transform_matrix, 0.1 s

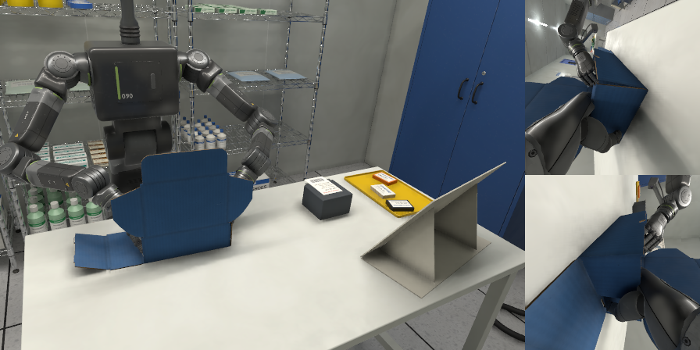R 557 -114 20, 69 -4 -73, 7 100 1, 0, tips 16 42 123, 21 56 126, 4 53 125, -12 51 121, -27 52 109. L 560 106 29, 59 -22 -78, 18 97 -13, 19, tips 15 -32 124, 21 -67 125, 4 -65 126, -13 -63 122, -27 -65 109. Base. Camera 1401 -261 658, -77 45 -45, 47 88 6
right matrix: -0.725 0.071 0.685 0.557 0.057 0.997 -0.043 -0.114 -0.686 0.008 -0.727 0.020; gripper: 0.000; thumb: 0.016 0.042 0.123; index: 0.021 0.056 0.126; middle: 0.004 0.053 0.125; ring: -0.012 0.051 0.121; little: -0.027 0.052 0.109
left matrix: -0.787 0.183 0.589 0.560 0.064 0.974 -0.216 0.106 -0.613 -0.132 -0.779 0.029; gripper: 0.019; thumb: 0.015 -0.032 0.124; index: 0.021 -0.067 0.125; middle: 0.004 -0.065 0.126; ring: -0.013 -0.063 0.122; little: -0.027 -0.065 0.109
base: 0.000 0.000 0.000

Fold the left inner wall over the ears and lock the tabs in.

right matrix: -0.728 0.078 0.681 0.560 0.048 0.997 -0.063 -0.120 -0.684 -0.013 -0.730 0.004; thumb: 0.016 0.050 0.121; index: 0.021 0.047 0.122; middle: 0.004 0.049 0.123
left matrix: -0.778 0.238 0.581 0.562 0.071 0.952 -0.296 0.107 -0.624 -0.190 -0.758 0.033; gripper: 0.017; thumb: 0.015 -0.034 0.123; index: 0.021 -0.068 0.125; middle: 0.004 -0.064 0.125; ring: -0.013 -0.062 0.121; little: -0.027 -0.064 0.109
